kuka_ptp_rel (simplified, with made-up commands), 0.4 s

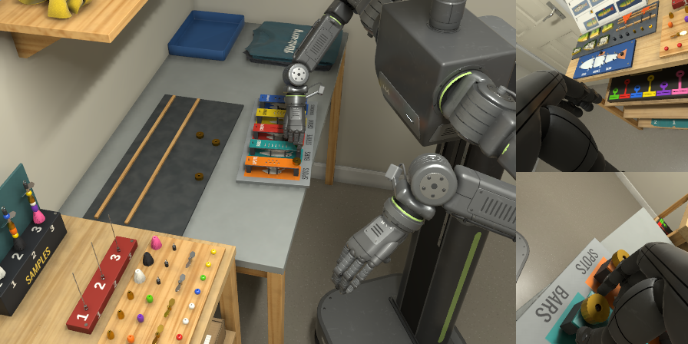R joints -54 72 7 117 97 -35 -76, 240 -319 882, 0 -1 -100, 32 95 -1, 22, tips 12 15 104, 12 63 105, 5 36 62, -8 34 55, -18 33 49. L joints 116 104 -101 136 -109 77 -137, 380 389 1194, 0 0 -100, -99 -17 0, 81, tips 13 10 103, 18 -89 104, 3 -90 105, -11 -90 102, -24 -88 86. Torso joints 861. Base. Camera 698 927 1963, -19 -72 -67, -96 27 -2

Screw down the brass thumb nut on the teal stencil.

R: PTP_REL {A1 28.72, A2 -3.80, A3 -19.89, A4 -5.18, A5 -5.75, A6 -28.64, A7 -21.67}
R: GRIP(13.1)
R: SET_thumb({thumb_x 0.0, thumb_y 5.8, thumb_z 0.0})
R: SET_index({index_x 0.1, index_y -7.9, index_z 0.1})
L: PTP_REL {A1 0.03, A2 0.08, A3 0.05, A4 0.10, A5 0.02, A6 0.05, A7 0.00}
